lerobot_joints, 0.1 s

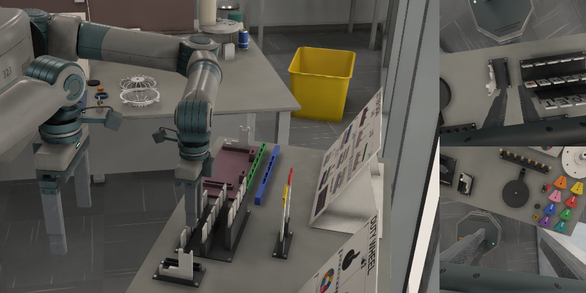R joints 104 79 -80 138 -70 103 -118, 363 -382 333, 0 0 -100, 0 -100 0, 128. L joints 83 9 -92 98 83 -88 80, 532 -65 142, 0 0 -100, 16 99 0, 26. Torso joints 736. Base. Camera 682 -1197 921, -7 88 -46, 100 9 2
{"right_j1.pos": 104.3, "right_j2.pos": 78.7, "right_j3.pos": -80.2, "right_j4.pos": 138.5, "right_j5.pos": -70.0, "right_j6.pos": 103.5, "right_j7.pos": -117.6, "right_grip.pos": 100, "left_j1.pos": 82.9, "left_j2.pos": 8.7, "left_j3.pos": -91.7, "left_j4.pos": 98.2, "left_j5.pos": 82.6, "left_j6.pos": -88.4, "left_j7.pos": 80.3, "left_grip.pos": 20, "t1.pos": 735.7, "forward.pos": 0.0, "left.pos": 0.0, "turn_left.pos": 0.0}

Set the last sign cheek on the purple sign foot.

{"right_j1.pos": 104.3, "right_j2.pos": 78.6, "right_j3.pos": -80.2, "right_j4.pos": 138.5, "right_j5.pos": -70.0, "right_j6.pos": 103.4, "right_j7.pos": -117.5, "right_grip.pos": 100, "left_j1.pos": 80.6, "left_j2.pos": 1.2, "left_j3.pos": -92.7, "left_j4.pos": 91.9, "left_j5.pos": 80.3, "left_j6.pos": -87.2, "left_j7.pos": 81.7, "left_grip.pos": 20, "t1.pos": 735.6, "forward.pos": 0.0, "left.pos": -0.1, "turn_left.pos": 0.0}
